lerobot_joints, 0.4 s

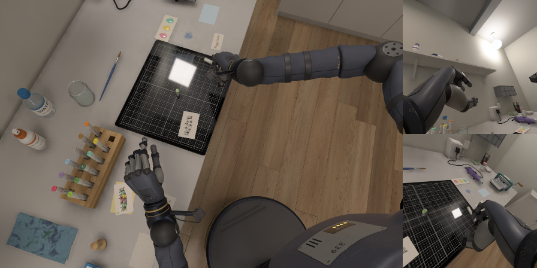R joints 81 23 -102 83 -140 60 -83, 661 -58 104, 11 17 -98, 97 -23 7, 16, tips 17 25 106, 17 68 108, 6 44 74, -10 40 66, -21 39 60. L joints -22 23 2 125 35 16 8, 480 242 253, 92 -36 -14, -24 -26 -94, 17, tips 15 -25 124, 15 -69 125, 6 -44 75, -10 -40 66, -21 -39 60. Torso joints 684. Camera 264 215 881, 28 -16 -95, -45 -89 2
{"right_j1.pos": 81.5, "right_j2.pos": 22.5, "right_j3.pos": -102.2, "right_j4.pos": 82.8, "right_j5.pos": -139.7, "right_j6.pos": 59.8, "right_j7.pos": -83.1, "right_grip.pos": 16, "right_thumb_x.pos": 16.8, "right_thumb_y.pos": 25.3, "right_thumb_z.pos": 106.3, "right_index_x.pos": 17.3, "right_index_y.pos": 68.0, "right_index_z.pos": 107.7, "right_middle_x.pos": 6.4, "right_middle_y.pos": 43.6, "right_middle_z.pos": 74.4, "right_ring_x.pos": -9.8, "right_ring_y.pos": 40.2, "right_ring_z.pos": 65.8, "right_little_x.pos": -21.1, "right_little_y.pos": 38.9, "right_little_z.pos": 59.7, "left_j1.pos": -21.6, "left_j2.pos": 23.2, "left_j3.pos": 1.6, "left_j4.pos": 125.1, "left_j5.pos": 34.6, "left_j6.pos": 15.6, "left_j7.pos": 8.1, "left_grip.pos": 17, "left_thumb_x.pos": 15.3, "left_thumb_y.pos": -24.6, "left_thumb_z.pos": 124.1, "left_index_x.pos": 15.3, "left_index_y.pos": -68.8, "left_index_z.pos": 125.4, "left_middle_x.pos": 6.3, "left_middle_y.pos": -43.5, "left_middle_z.pos": 74.6, "left_ring_x.pos": -9.8, "left_ring_y.pos": -40.0, "left_ring_z.pos": 66.5, "left_little_x.pos": -21.0, "left_little_y.pos": -39.2, "left_little_z.pos": 59.7, "t1.pos": 683.8}

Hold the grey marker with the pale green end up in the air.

{"right_j1.pos": 78.3, "right_j2.pos": 20.0, "right_j3.pos": -99.9, "right_j4.pos": 78.6, "right_j5.pos": -143.0, "right_j6.pos": 67.3, "right_j7.pos": -68.5, "right_grip.pos": 16, "right_thumb_x.pos": 16.8, "right_thumb_y.pos": 24.7, "right_thumb_z.pos": 106.4, "right_index_x.pos": 17.3, "right_index_y.pos": 68.1, "right_index_z.pos": 107.8, "right_middle_x.pos": 6.4, "right_middle_y.pos": 43.7, "right_middle_z.pos": 73.7, "right_ring_x.pos": -9.9, "right_ring_y.pos": 40.2, "right_ring_z.pos": 65.5, "right_little_x.pos": -20.7, "right_little_y.pos": 39.1, "right_little_z.pos": 59.7, "left_j1.pos": -19.5, "left_j2.pos": 22.1, "left_j3.pos": -4.4, "left_j4.pos": 121.1, "left_j5.pos": 27.6, "left_j6.pos": 21.0, "left_j7.pos": 2.4, "left_grip.pos": 18, "left_thumb_x.pos": 15.2, "left_thumb_y.pos": -23.8, "left_thumb_z.pos": 124.5, "left_index_x.pos": 15.1, "left_index_y.pos": -69.1, "left_index_z.pos": 125.4, "left_middle_x.pos": 6.2, "left_middle_y.pos": -43.4, "left_middle_z.pos": 74.2, "left_ring_x.pos": -10.3, "left_ring_y.pos": -40.1, "left_ring_z.pos": 66.1, "left_little_x.pos": -21.3, "left_little_y.pos": -38.8, "left_little_z.pos": 60.0, "t1.pos": 683.7}
